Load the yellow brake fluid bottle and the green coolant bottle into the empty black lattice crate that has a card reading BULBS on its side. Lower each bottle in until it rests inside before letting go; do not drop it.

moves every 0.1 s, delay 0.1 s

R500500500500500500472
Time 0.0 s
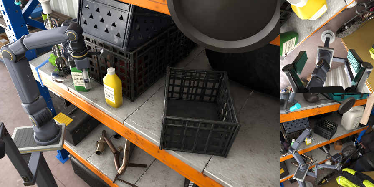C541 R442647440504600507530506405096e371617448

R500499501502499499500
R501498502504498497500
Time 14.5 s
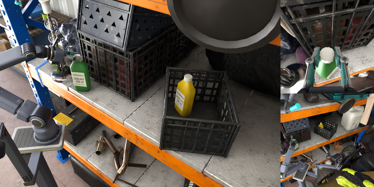C541 R420648490570547555562500421035e314652445

hold
hold
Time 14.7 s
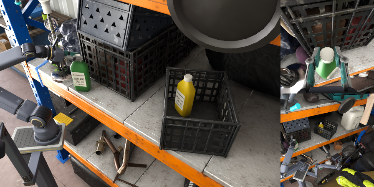C541 R420648490570547555562500421035e314652445

R500499500
R501494499
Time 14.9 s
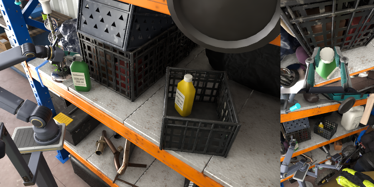C541 R420648490570547555562500421035e314652445

R503487498
R506481494
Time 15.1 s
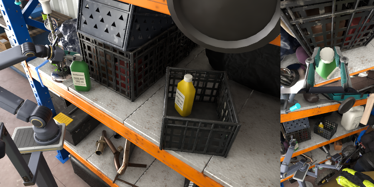C541 R421647490569547554562500421034e314651445

R510477490501501499500
R513477487
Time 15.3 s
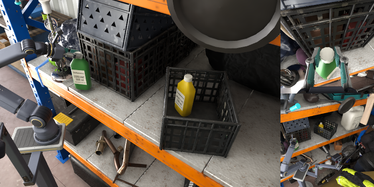C541 R423641488570547554561500421034e317647445

R515479486500502499500
R514483487
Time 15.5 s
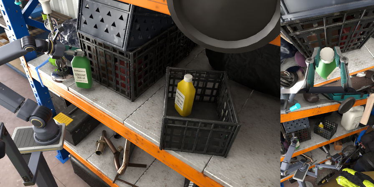C541 R427637485570547553560500420034e320643445

R511487489501501499500
R506492494
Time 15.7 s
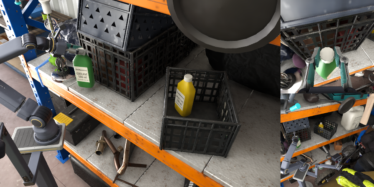C541 R429634483571547553560500420034e322642445

hold
hold
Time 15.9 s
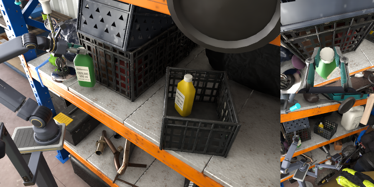C541 R430633482571546553560500420034e323641445

R500499500
R501498499
R508494493500501500500
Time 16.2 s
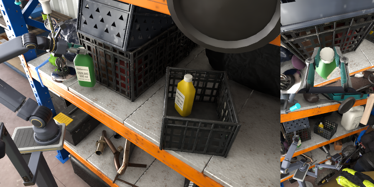C541 R430633482571546553560500420034e323641445

R515489485500502500500
R522484478500503499500
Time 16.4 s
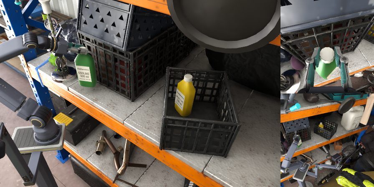C541 R433631479572547552559500419034e326638445

R528480473501504499500
R533478470501504499500
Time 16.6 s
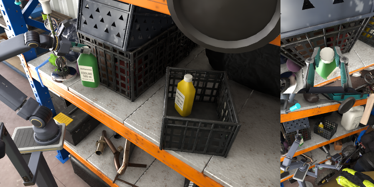C541 R438628475573546550557500418034e328636445

R535476468501504499500
R536476466501505498500
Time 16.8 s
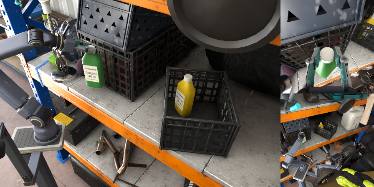C541 R445623468574546549555500416034e334631444

R536476466501505498500
R536476467501505498500
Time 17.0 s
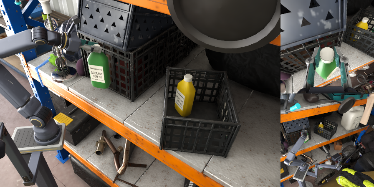C541 R454618460576545546552500414034e342626442

R536476467501505498500
R537476467501505497500
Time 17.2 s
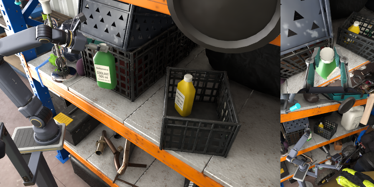C541 R462613453578545544549500413034e350622441

R537477467501505497500
R537478467502505496500
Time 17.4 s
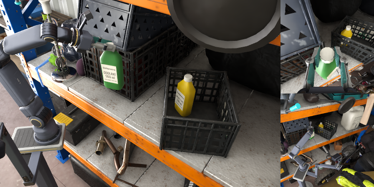C541 R470608446580543541545500411034e358619439

R537478466502505496500
R538478466502505496500
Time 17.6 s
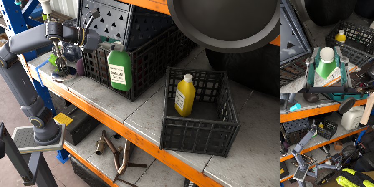C541 R481602437583541538541500409034e372616436

R539479467502505495500
R540480468502505494500
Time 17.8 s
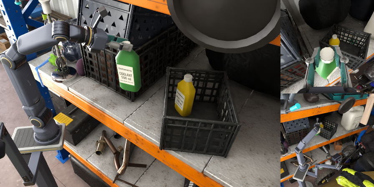C541 R490598429585538536538500408034e382616433

R540481468502505493500
R541485468502506493500
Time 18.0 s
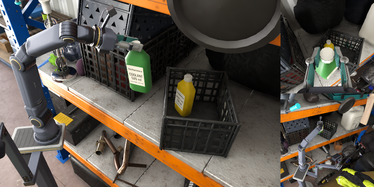C541 R497595424587535534536500407034e388616432

R543488470502506493500
R545493471502506493500
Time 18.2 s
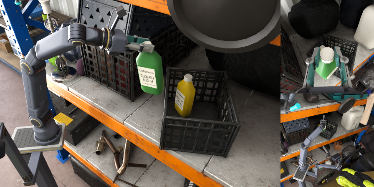C541 R506592417590531530532500405034e398618428

R545500473502507493500
R543509478501506495500
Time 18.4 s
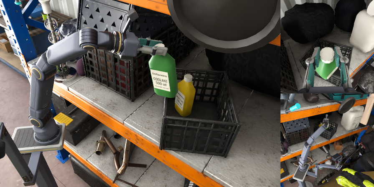C541 R519592409594525525526500403034e413623422

R541518483500505498500
R537529489500505501500
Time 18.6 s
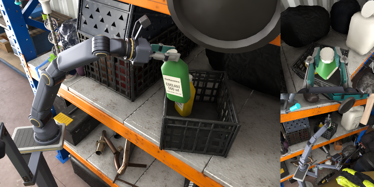C541 R526595406595524523523500403034e417626421

R532538495500504504500
R526544499499503507500
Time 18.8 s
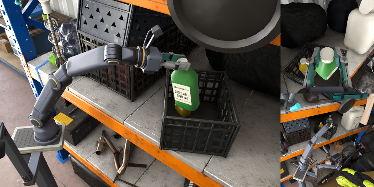C541 R536605404595526518519500402034e424630419

R521548501498503509500
R517549503499502509500
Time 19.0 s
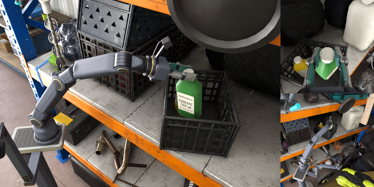C541 R541616404593533516517500401034e427632421

R514550503499501509500
R510546502499500508500
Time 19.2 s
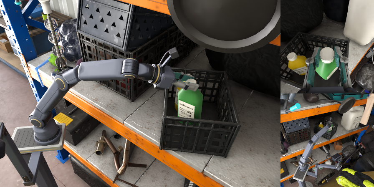C541 R544625405591538515516500401034e427632422

R507541502499500506500
R504534502500501504500
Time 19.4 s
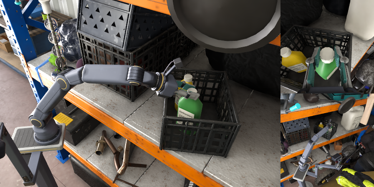C541 R546637405589544514516500401034e429633423

R502527502500500503500
R501519501500500502500
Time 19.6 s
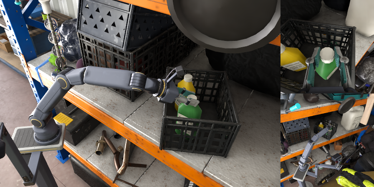C541 R547643406588546514515500401034e428632424

R500513500
R499505500
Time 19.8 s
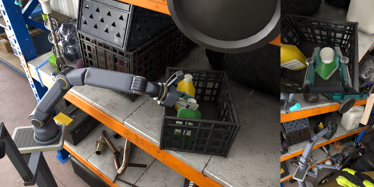C541 R547646406588546513515500401034e428632424

R499501500500500501500
hold
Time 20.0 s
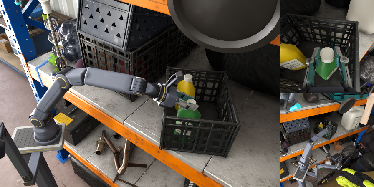C541 R547647406588546513515500401034e428632424

hold
R500502499500500501519
hold
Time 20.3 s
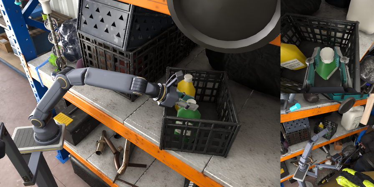C541 R547647406588546513515500401034e428632424

hold
hold
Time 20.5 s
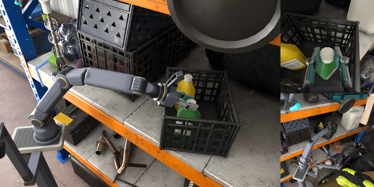C541 R547647406587547513515500401038e428632424

hold
hold
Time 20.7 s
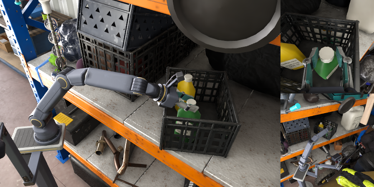C541 R547647406587547513515500401053e428632424

R498499500500500500515
R491495499
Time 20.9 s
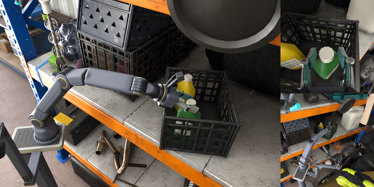C541 R547647406587547513515500401054e428632424

R483491498
R475487497
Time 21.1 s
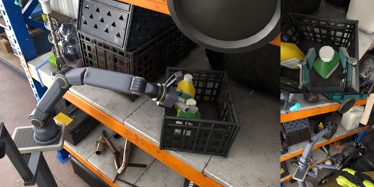C541 R544646405587547513515500401068e425629424

R468483496
R465481495
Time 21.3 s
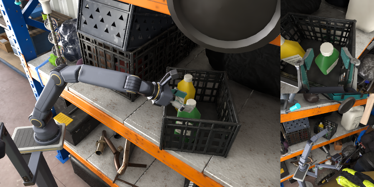C541 R540644405587547513515500401069e422628425

R466482495
R472485495
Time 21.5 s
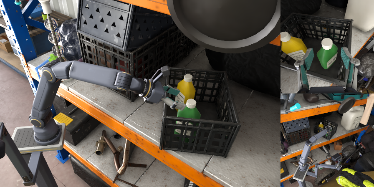C541 R532639404587547513515500401069e415624426

R480489497
R490495499
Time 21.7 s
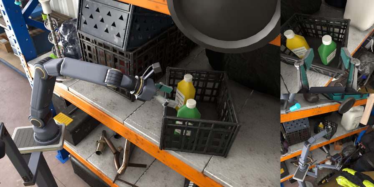C541 R526636402587547513515500401069e409621426

R497499500
hold
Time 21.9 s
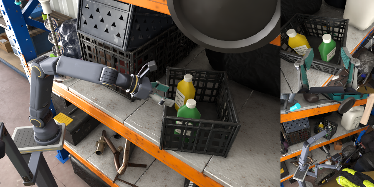C541 R523634402587547513515500401069e407621427

R500500500
hold
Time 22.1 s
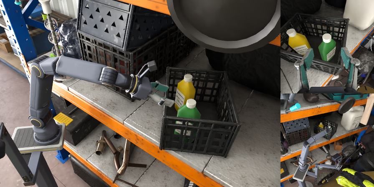C541 R523634402587547513515500401069e407621427

hold
hold
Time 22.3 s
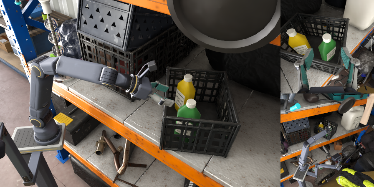C541 R523634402587547513515500401069e407621427

hold
hold
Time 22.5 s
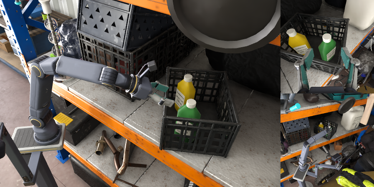C541 R523634402587547513515500401069e407621427

hold
hold
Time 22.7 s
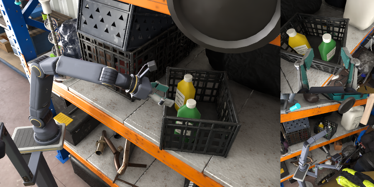C541 R523634402587547513515500401069e407621427

done
